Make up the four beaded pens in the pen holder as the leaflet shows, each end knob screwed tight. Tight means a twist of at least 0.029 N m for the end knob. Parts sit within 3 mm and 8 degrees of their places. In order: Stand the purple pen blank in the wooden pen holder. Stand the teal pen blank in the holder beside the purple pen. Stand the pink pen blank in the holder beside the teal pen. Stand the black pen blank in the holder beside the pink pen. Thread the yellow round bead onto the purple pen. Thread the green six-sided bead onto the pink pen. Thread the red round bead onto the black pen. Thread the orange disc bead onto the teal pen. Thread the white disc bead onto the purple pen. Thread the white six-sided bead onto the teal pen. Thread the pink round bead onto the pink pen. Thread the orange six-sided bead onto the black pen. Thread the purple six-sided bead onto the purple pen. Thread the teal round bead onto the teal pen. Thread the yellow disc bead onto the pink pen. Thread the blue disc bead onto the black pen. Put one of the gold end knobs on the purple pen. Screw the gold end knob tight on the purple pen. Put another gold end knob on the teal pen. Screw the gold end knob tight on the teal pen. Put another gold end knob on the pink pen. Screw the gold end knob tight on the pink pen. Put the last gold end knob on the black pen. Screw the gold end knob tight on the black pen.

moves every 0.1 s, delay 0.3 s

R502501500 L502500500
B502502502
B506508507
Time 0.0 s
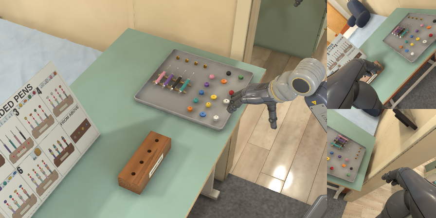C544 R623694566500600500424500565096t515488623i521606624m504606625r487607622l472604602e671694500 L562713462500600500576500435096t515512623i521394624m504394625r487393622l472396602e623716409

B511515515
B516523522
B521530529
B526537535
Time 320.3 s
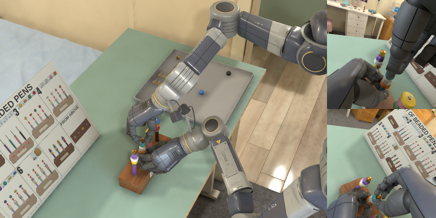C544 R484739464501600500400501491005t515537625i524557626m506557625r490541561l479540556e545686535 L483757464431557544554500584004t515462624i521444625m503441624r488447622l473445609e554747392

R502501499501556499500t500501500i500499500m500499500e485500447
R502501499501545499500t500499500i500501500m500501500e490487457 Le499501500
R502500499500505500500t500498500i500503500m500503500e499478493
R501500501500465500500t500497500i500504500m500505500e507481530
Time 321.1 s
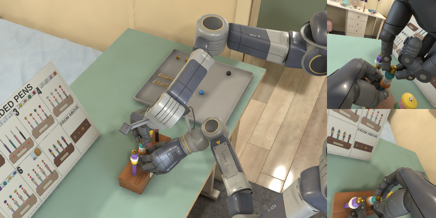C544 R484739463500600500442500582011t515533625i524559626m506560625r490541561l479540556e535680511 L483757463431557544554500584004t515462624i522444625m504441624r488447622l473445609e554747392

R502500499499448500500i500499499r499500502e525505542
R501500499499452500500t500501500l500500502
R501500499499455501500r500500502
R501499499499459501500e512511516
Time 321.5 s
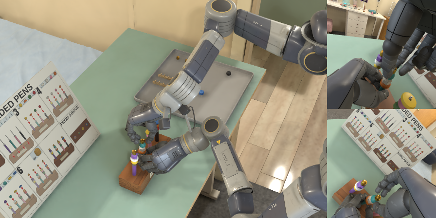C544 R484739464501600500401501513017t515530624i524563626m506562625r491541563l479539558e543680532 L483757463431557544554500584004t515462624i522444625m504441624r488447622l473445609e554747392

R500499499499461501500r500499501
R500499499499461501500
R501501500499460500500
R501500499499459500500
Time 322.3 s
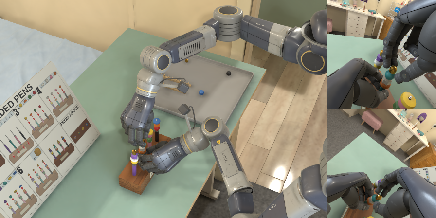C544 R484739464501600500458501409016t515531624i524562625m506563625r490540566l479539560e550693540 L483757464431557544554500584004t515462624i521444625m503441624r488447622l473445609e554747392

hold
Lm501506498
R501501500
hold
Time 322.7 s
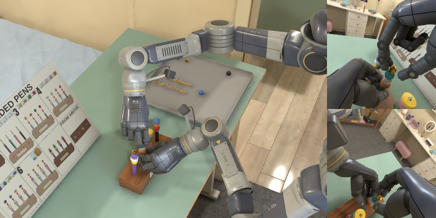C544 R484739463501600500505500400016t515531624i524562625m506563625r490540566l479539560e543697530 L483757463431557544554500584004t515462624i521444625m503441624r488447622l473445609e554747392

hold
R501502499
hold
hold
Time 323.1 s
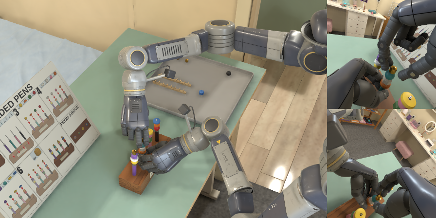C544 R484739464501600500505500400016t515531624i524562625m506563625r490540566l479539560e543697530 L483757464431557544554500584004t515462624i522444625m504441624r488447622l473445609e554747392

hold
R501500500500500501500t500504500i500497500m500495500
R502499500500503501500
R502500500500521501500t500504500i500496500m500495500e509498517
R501501500500540500500t500504500i500496500m500495500
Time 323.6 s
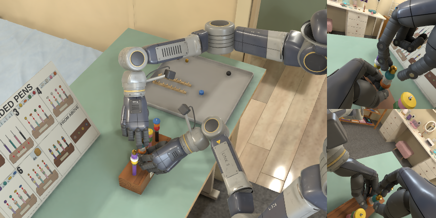C544 R484739464501600500505500400016t515531624i524562625m506563625r490540566l479539560e543697529 L483757464431557544554500584004t515462624i522444625m504441624r488447622l473445609e554747392

R502500500500545500500t500504500m500495499
R502500499500542501500t500502500i500501500m500494499e512485519
R501500499500540501500t501503499i499499500m500499499
R501500498499540500500t501504498m500499499r500501498l500500498e503487506
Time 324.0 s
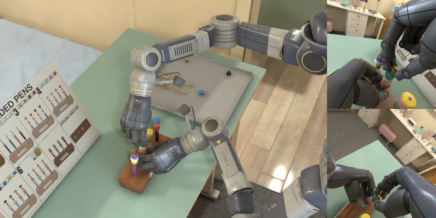C544 R484739464500600501466501406007t515536624i524558625m506556626r490540566l479539560e548697537 L483757464431557544554500584005t515462624i522444625m504441624r488447622l473445609e554747392

R501500498499540500500t501505498i499496499m500498499r500500497
R501500499500541500500l501500497
R501500499500543500500r500500497
R501500498500546500500l500501498e481491475
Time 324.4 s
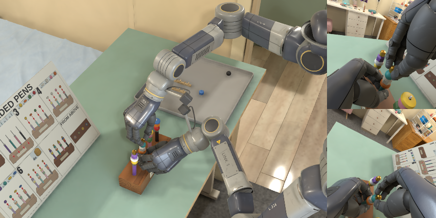C544 R484739464500600500419500442006t515536624i524558626m506556625r490540565l478539559e552691543 L483757464431557544554500584004t515462624i522444625m504441624r488447622l473445609e554747392

R500500498500550500500
R500500499500554500500e475495457
R501500499501556500500
R501500499501556499500t500504499i500498499r500501499e479502446
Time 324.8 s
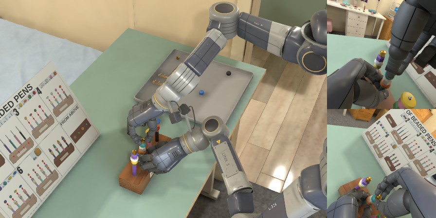C544 R484739464500600500400500504005t515536624i523557625m507555626r490540562l479540556e546687536 L483756464431557544554500584004t515462624i522444625m504441624r488447622l473445609e554747392

R501501499501556499500t500502500i500499500m500499500e484500447
R502501500501553499500t500499500i500501500m500501500r500499500e488487450
R502500500501519499500t501498500i500502500m500502500r500499501e496481481 Le500499500
R501499500500475500500t501497500i500504500m500504500
